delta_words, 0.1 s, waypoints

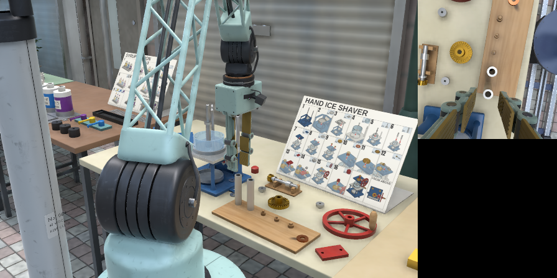R 77 527 1240, 0 100 0, -69 0 -72, 44. Base. Camera 686, -1 35 94, 100 3 0

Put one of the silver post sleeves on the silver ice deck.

R left 1 down 46 tipaway 0
